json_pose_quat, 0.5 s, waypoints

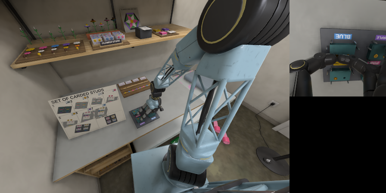R 464 24 808, -2 9 -100, -26 96 9, 0, tips 0 -15 157, 30 116 164, 0 9 160, -30 118 163. Base. Camera 18 186 1496, 67 -15 -72, -22 -98 0
{"arm": {"position": [0.464, 0.024, 0.808], "rotation": [0.004, 0.134, -0.990, -0.045], "gripper": 0.000, "thumb": [0.000, -0.015, 0.157], "index": [0.030, 0.116, 0.164], "middle": [0.000, 0.009, 0.160], "ring": [-0.030, 0.118, 0.163]}, "base": [0.000, 0.000, 0.000]}

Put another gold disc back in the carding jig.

{"arm": {"gripper": 0.005, "thumb": [0.000, -0.018, 0.157], "middle": [0.000, 0.011, 0.160], "ring": [-0.030, 0.117, 0.164]}, "base": [0.001, 0.000, -0.001]}
